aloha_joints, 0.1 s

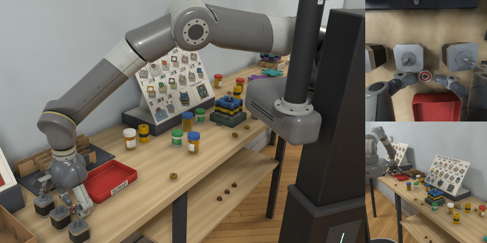R joints -90 73 -12 60 0 57 32, 131 695 11, 0 0 -100, 87 49 0, 34, tips 0 -30 158, 30 119 162, 0 27 160, -30 125 157. Torso joints 894. Base. Camera -662 644 647, 85 -29 -44, -32 -95 1
[-1.576, 1.266, -0.207, 1.052, 0.002, 0.987, 0.566, 0.22, 0.000, -0.030, 0.158, 0.030, 0.119, 0.162, 0.000, 0.027, 0.160, -0.030, 0.125, 0.157, 0.894, 0.000, 0.000, 0.000]

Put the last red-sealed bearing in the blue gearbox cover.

[-1.576, 1.266, -0.207, 1.053, 0.002, 0.986, 0.566, 0.18, 0.000, -0.025, 0.158, 0.030, 0.124, 0.156, 0.000, 0.022, 0.160, -0.030, 0.125, 0.157, 0.894, 0.000, 0.000, 0.000]
